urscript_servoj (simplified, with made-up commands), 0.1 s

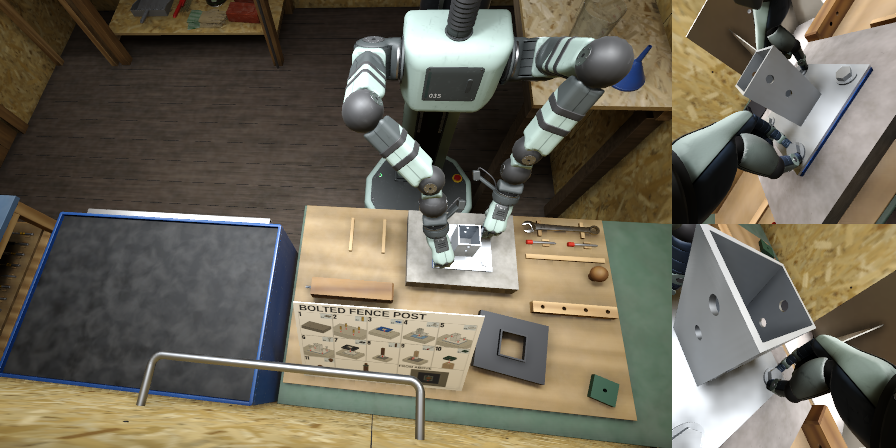R joints 118 5 46 95 34 10 -21, 552 4 93, 0 -1 -100, 93 36 0, 4, tips 12 27 105, 13 51 105, 5 37 56, -8 34 51. L joints 139 6 17 129 12 26 -6, 457 126 93, 0 0 -100, -98 21 0, 4, tips 14 -28 104, 13 -52 105, 6 -37 54, -8 -35 48. Torso joints 708. Base. Camera 889 -161 1136, -38 -12 -92, -10 99 -9
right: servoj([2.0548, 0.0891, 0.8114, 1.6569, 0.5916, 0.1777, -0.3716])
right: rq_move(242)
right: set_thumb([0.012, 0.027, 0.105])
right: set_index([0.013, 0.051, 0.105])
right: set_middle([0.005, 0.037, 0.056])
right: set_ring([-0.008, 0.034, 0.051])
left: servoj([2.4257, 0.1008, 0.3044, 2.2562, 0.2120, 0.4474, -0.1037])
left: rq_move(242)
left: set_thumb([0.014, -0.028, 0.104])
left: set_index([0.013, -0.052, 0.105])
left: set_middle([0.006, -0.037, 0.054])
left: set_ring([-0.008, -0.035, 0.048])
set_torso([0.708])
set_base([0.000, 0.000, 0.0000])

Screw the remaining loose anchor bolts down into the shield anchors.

right: servoj([2.0531, 0.0653, 0.8222, 1.6567, 0.6431, 0.2068, -0.2893])
right: rq_move(255)
right: set_thumb([0.016, 0.044, 0.099])
right: set_index([0.016, 0.035, 0.099])
right: set_middle([0.005, 0.037, 0.054])
right: set_ring([-0.008, 0.034, 0.049])
left: servoj([2.4258, 0.1218, 0.2696, 2.2471, 0.1332, 0.4310, -0.2225])
left: rq_move(255)
left: set_thumb([0.014, -0.042, 0.099])
left: set_index([0.015, -0.039, 0.100])
left: set_middle([0.006, -0.038, 0.053])
left: set_ring([-0.008, -0.035, 0.047])
set_base([0.000, 0.000, -0.0003])
